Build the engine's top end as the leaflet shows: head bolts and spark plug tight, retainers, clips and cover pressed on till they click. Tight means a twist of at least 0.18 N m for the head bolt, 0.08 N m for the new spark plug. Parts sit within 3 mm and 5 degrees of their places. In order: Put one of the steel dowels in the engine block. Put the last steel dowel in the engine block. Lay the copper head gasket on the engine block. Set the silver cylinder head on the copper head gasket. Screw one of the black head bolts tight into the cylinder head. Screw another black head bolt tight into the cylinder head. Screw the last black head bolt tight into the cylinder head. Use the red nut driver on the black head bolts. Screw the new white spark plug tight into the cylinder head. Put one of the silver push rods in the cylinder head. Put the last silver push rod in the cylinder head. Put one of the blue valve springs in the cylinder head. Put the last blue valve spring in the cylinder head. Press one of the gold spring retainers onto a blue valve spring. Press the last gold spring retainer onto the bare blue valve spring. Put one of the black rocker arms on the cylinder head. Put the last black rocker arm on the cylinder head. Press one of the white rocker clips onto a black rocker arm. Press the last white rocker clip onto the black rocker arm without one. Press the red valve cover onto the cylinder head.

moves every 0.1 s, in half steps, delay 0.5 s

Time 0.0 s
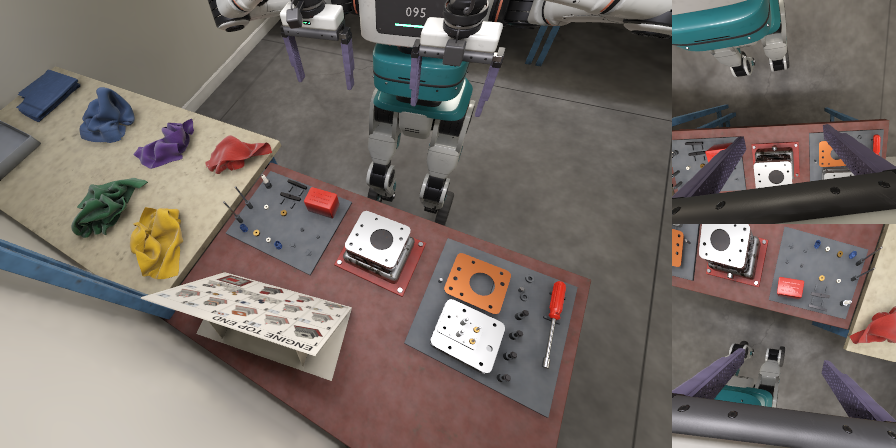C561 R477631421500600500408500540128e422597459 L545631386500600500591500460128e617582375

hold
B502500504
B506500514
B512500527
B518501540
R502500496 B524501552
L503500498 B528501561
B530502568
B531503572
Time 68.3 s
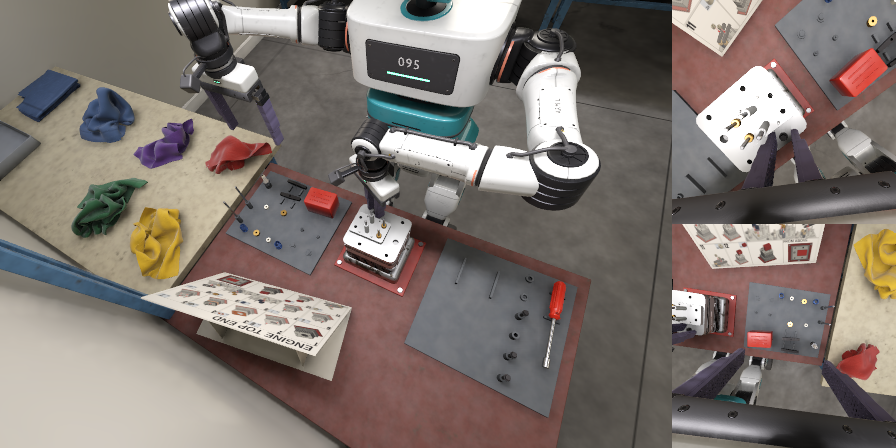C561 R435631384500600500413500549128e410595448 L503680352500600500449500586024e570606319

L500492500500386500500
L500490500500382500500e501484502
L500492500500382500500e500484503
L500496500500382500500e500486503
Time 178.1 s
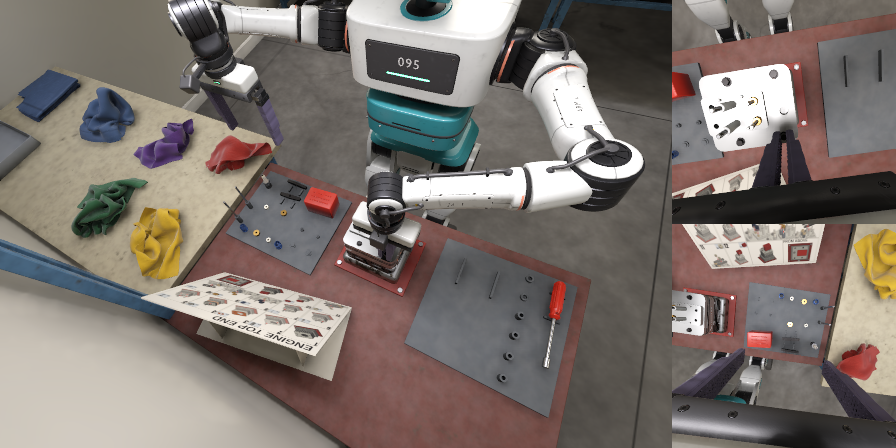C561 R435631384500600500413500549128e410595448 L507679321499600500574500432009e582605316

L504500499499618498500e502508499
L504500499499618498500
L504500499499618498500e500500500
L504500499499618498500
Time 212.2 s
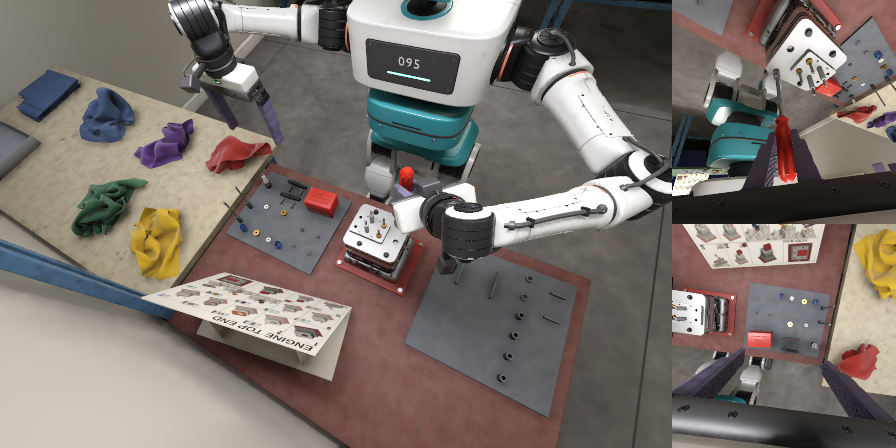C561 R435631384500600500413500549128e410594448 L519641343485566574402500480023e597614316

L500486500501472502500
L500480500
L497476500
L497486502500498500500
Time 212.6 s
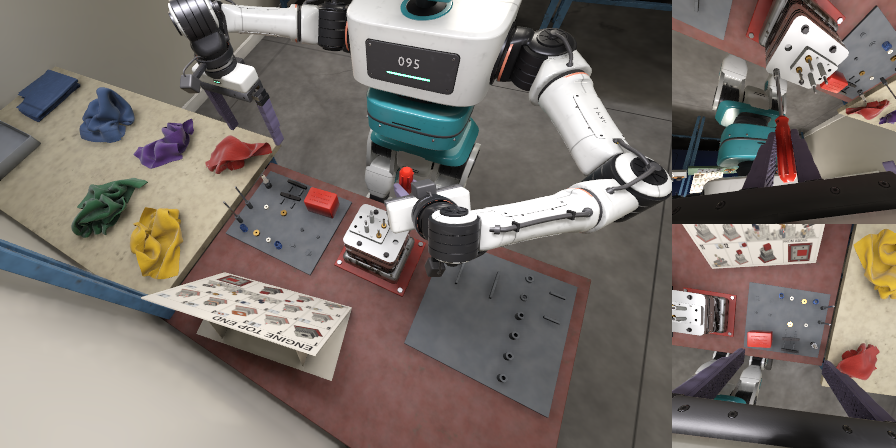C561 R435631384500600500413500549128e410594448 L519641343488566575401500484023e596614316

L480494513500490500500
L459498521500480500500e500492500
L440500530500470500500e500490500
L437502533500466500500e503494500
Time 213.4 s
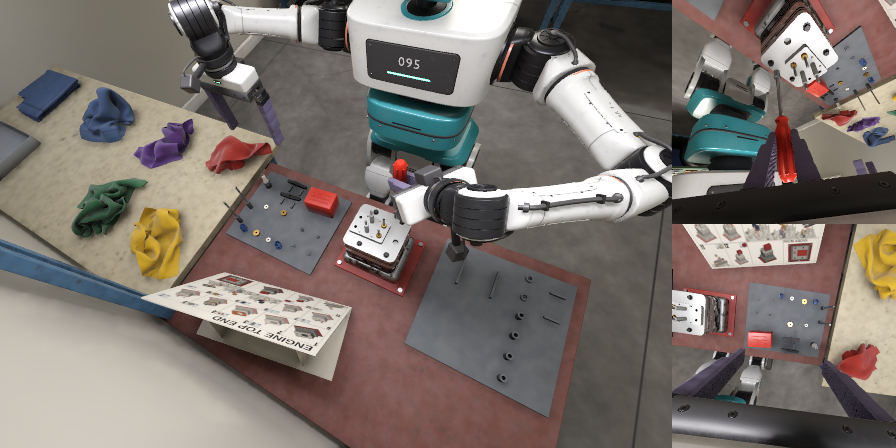C561 R435631384500600500413500549128e410595448 L512637347468566568409500458023e605611317

hold
hold
L499506498
L499510498
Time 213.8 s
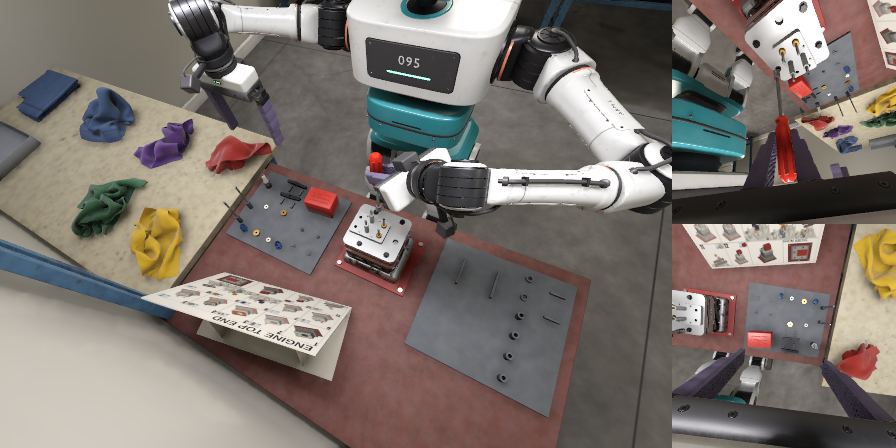C561 R435631384500600500413500549128e410595448 L503638352458566562418501443023e604611317

L499510498
L500510500
L500510500
L500508500
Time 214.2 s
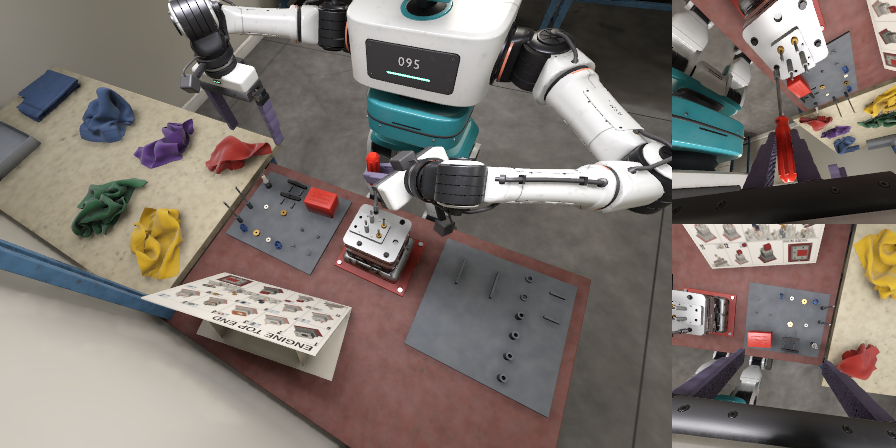C561 R435631384500600500413500549128e410595448 L503638352457566562418501443023e604611317

L500508500500514500500
L501508502500528500500
L501508502499534498500
L501508502499534498500
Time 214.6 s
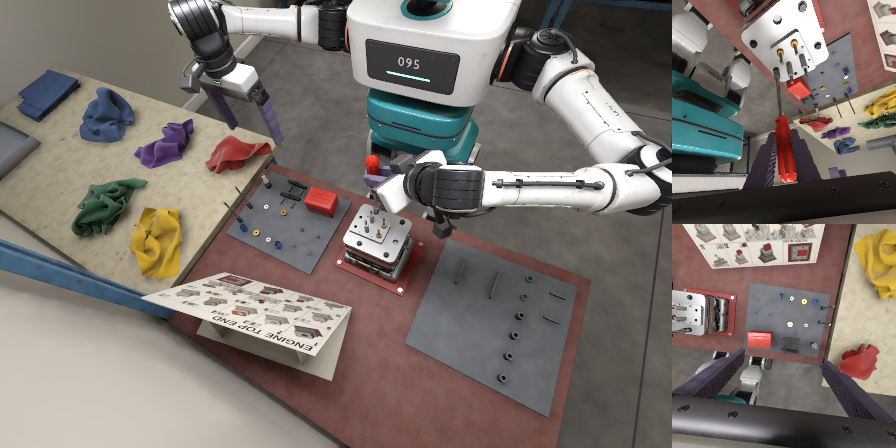C561 R435631384500600500413500549128e410595448 L502640352457566562418501443023e604612317

L501506502498534501500e446498498
L503500500498534501500
L500498500500532500500
L500498500500534500500
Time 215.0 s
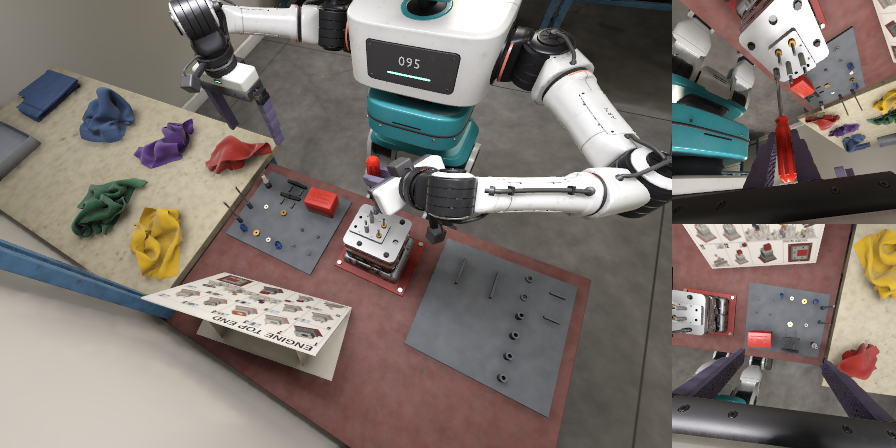C561 R435631384500600500413500549128e410595448 L502640352466566567411500455023e596613316

L501498502500534500500
L501498502500532500500
L503498500501522502500
hold
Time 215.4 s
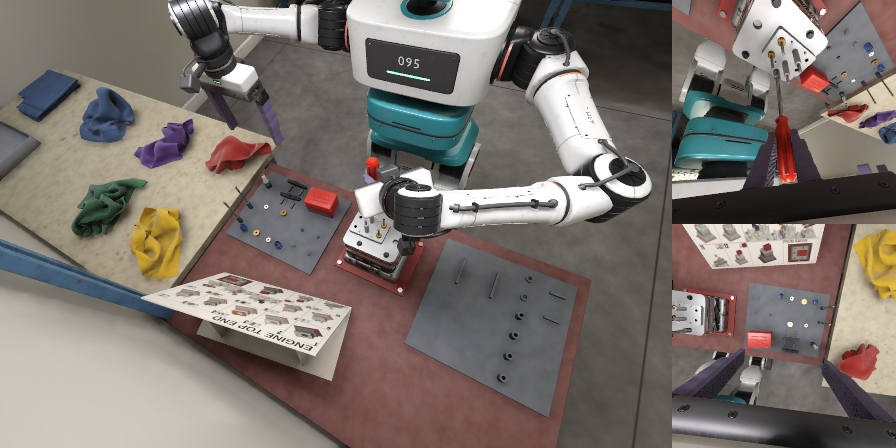C561 R435631384500600500413500549128e410595448 L503641352482566573403500476023e587613315

hold
hold
L500498500500512500500
L500498500500520500500e462488509
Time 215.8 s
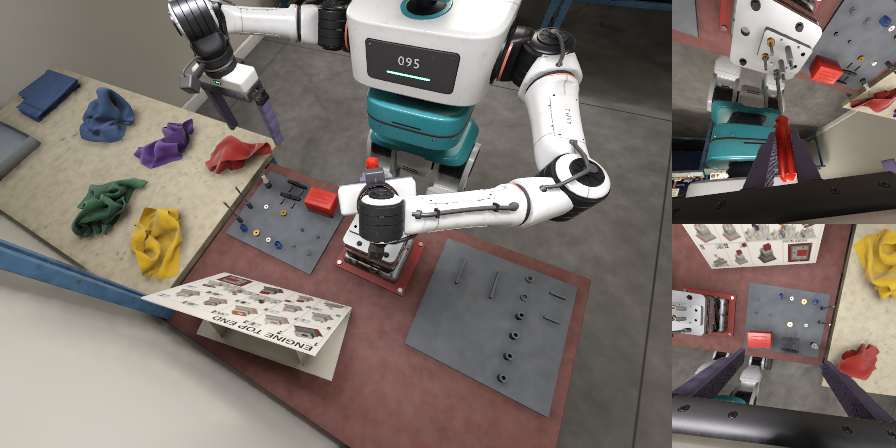C561 R435631384500600500413500549128e410595448 L503641352502566575400501501023e573612317

L500498500500516500500
hold
hold
hold
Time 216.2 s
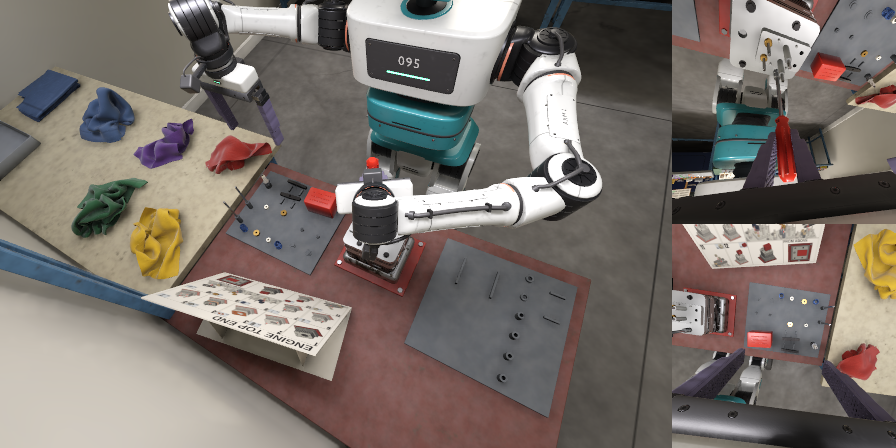C561 R435631384500600500413500549128e410595448 L503641352502566575400500503023e572612318

L500496500500498500500
L500492500500492500500
L500484500
L502478499
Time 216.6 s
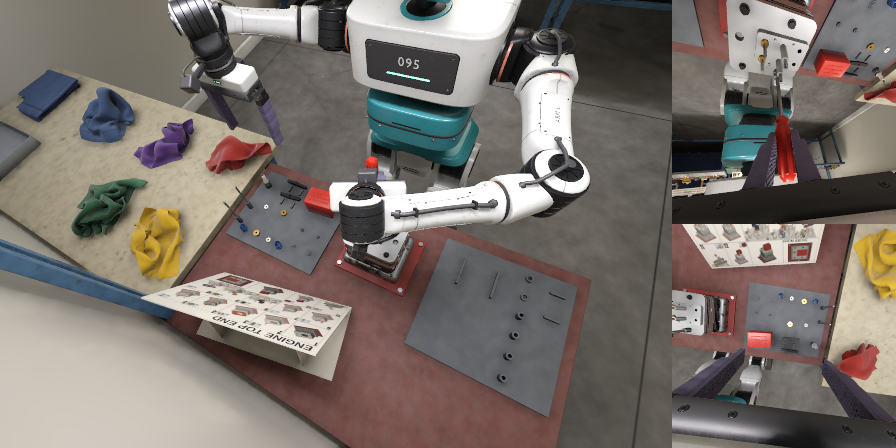C561 R435631384500600500413500549128e410595448 L503641352508566574401500511023e569611318

L500484500
L497490500502496499500
L498496501500476500500
L500500503500456500500
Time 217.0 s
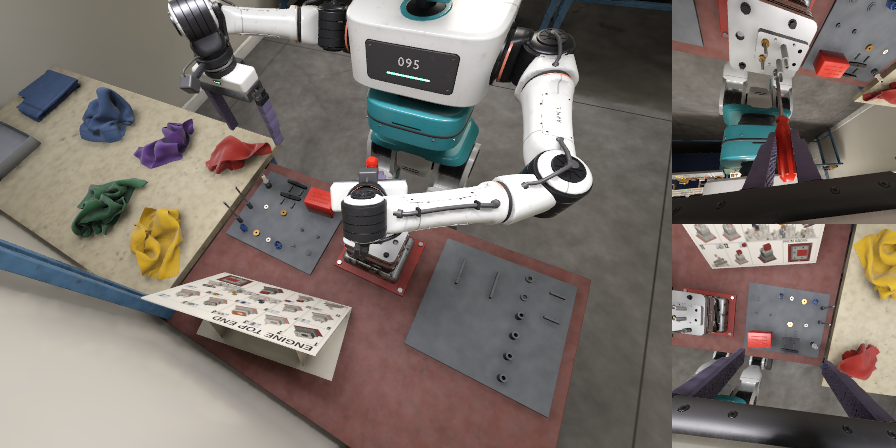C561 R435631384500600500413500549128e410595448 L503640352506566575400500507023e571611318

L501500504500446500500e603502487
L497500502500442500500
L496500501500442500500
L497500500501444502500
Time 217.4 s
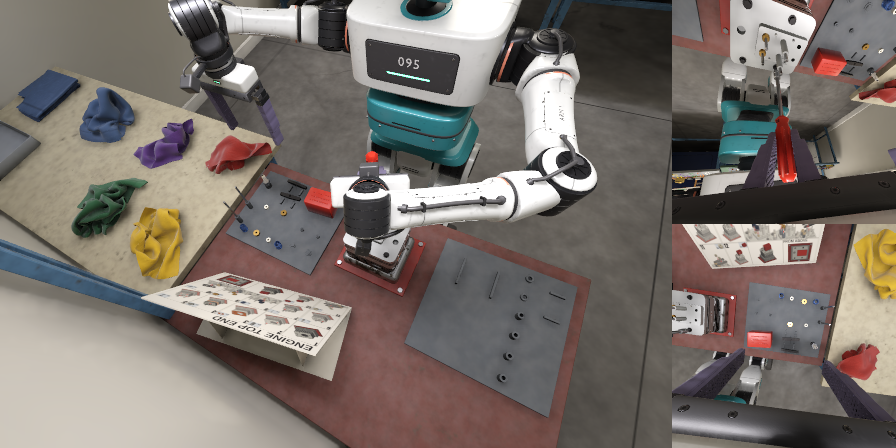C561 R435631384500600500413500549128e410595448 L502637352503566575400501504023e574610317

L498498497501444502500e585490513
L499500496502444499500
L500498497502444499500
L502500496500446500500
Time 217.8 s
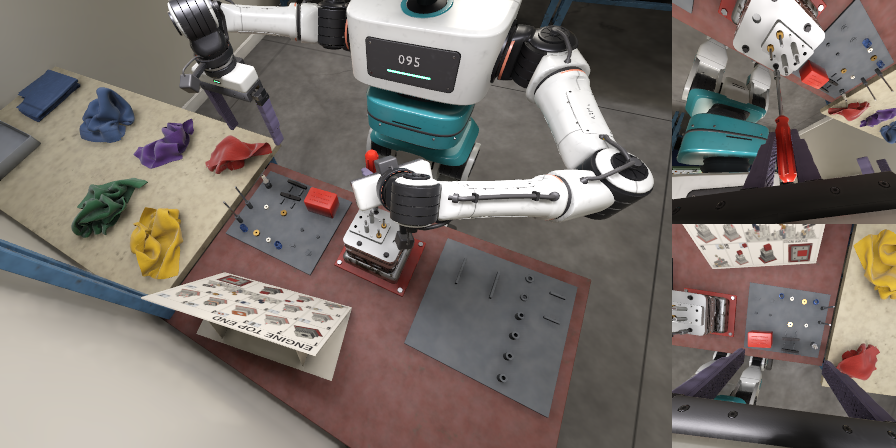C561 R435631384500600500413500549128e410595448 L502637353473567569407500463023e595611315

L503502498500450500500
L503502498500458500500
L503502498500476500500
hold
